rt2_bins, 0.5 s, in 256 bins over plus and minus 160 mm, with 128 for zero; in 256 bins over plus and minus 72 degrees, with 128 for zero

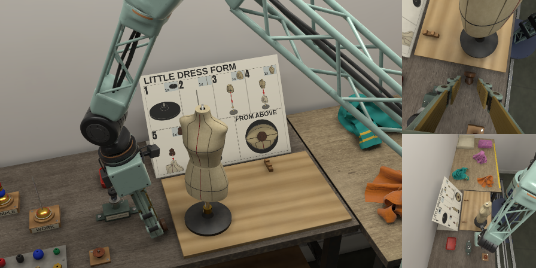R 718 164 43, -12 -18 -98, -84 55 0, 50. Camera -20 800 1009, 53 -61 -59, -77 -63 -4

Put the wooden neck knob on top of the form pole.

0 127 127 121 128 128 128 183
